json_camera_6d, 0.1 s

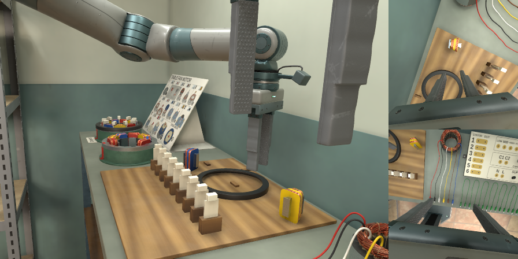R 78 -15 295, -3 98 21, 37 21 -91, 128. L 144 74 719, -4 98 21, -59 15 -80, 44. Base. Camera 331, 3 -98 -21
{"right": {"position": [0.078, -0.015, 0.295], "rotation": [0.930, -0.052, 0.364, 0.367, 0.209, -0.906], "gripper": 0.128}, "left": {"position": [0.144, 0.074, 0.719], "rotation": [0.809, 0.151, -0.568, -0.587, 0.145, -0.797], "gripper": 0.044}, "base": [0.000, 0.000, 0.000]}

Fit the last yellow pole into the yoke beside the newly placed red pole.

{"right": {"position": [0.078, -0.015, 0.295], "rotation": [0.930, -0.053, 0.364, 0.367, 0.210, -0.906], "gripper": 0.128}, "left": {"position": [0.192, 0.087, 0.669], "rotation": [0.667, 0.172, -0.725, -0.745, 0.117, -0.657], "gripper": 0.044}, "base": [0.000, 0.000, 0.000]}
